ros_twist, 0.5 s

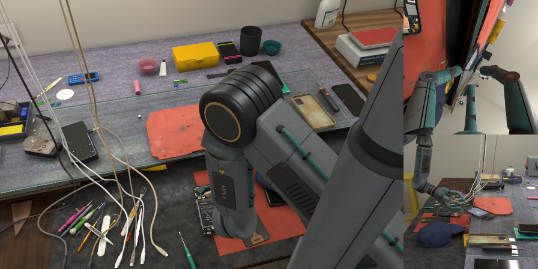R 331 435 833, 85 42 -32, 34 3 94, 41, tips 0 -29 147, 24 14 146, -25 14 146. Camera -253 192 1577, 60 35 -72, 51 -86 0

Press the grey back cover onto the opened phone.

twist: {linear: {x: -0.003, y: -0.001, z: -0.022}, angular: {x: -0.03, y: -0.25, z: 0.01}}
gripper: {position: 0.042}
thumb: {thumb_x: 0.000, thumb_y: 0.000, thumb_z: 0.000}
index: {index_x: 0.000, index_y: 0.000, index_z: 0.000}
middle: {middle_x: 0.000, middle_y: 0.000, middle_z: 0.000}
